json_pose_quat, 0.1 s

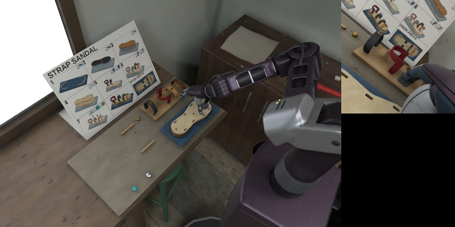R 411 -337 79, 3 5 -100, 98 -19 2, 81, tips 13 -11 103, 19 89 104, 5 90 105, -8 34 55, -18 32 50. Base. Camera 137 290 960, 30 -50 -81, -84 -54 3
{"arm": {"position": [0.411, -0.337, 0.079], "rotation": [0.012, -0.770, -0.638, -0.028], "gripper": 0.081, "thumb": [0.013, -0.011, 0.103], "index": [0.019, 0.089, 0.104], "middle": [0.005, 0.090, 0.105], "ring": [-0.008, 0.034, 0.055], "little": [-0.018, 0.032, 0.050]}, "base": [0.000, 0.000, 0.000]}

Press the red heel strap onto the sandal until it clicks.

{"arm": {"position": [0.455, -0.338, 0.097], "rotation": [0.010, -0.768, -0.639, -0.021], "index": [0.019, 0.088, 0.104], "ring": [-0.009, 0.034, 0.055]}}
